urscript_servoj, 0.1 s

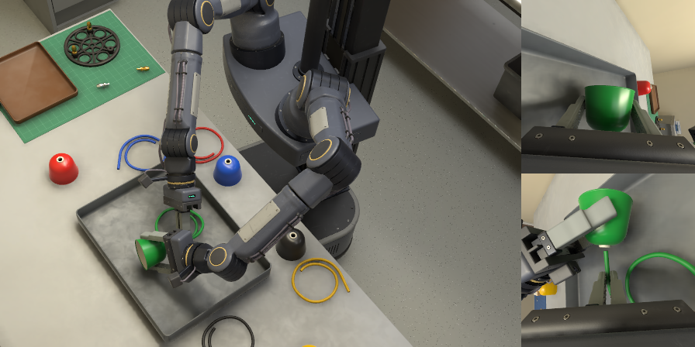R joints -40 75 12 58 -9 20 41, 514 362 58, 26 68 -69, 16 -73 -66, 6. L joints 54 49 33 73 26 53 -42, 599 367 64, 54 -68 -49, -6 -61 79, 69. Torso joints 488. Camera 835 1185 1630, -30 -48 -83, -89 45 6
servoj([-0.6903, 1.3045, 0.2017, 1.0139, -0.1589, 0.3444, 0.7196]) # right
rq_move(240) # right
servoj([0.9492, 0.8493, 0.5744, 1.2754, 0.4511, 0.9183, -0.7258]) # left
rq_move(96) # left
set_torso([0.488])

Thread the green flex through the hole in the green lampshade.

servoj([-0.6840, 1.3139, 0.2082, 0.9892, -0.1593, 0.3611, 0.7102]) # right
rq_move(255) # right
rq_move(119) # left
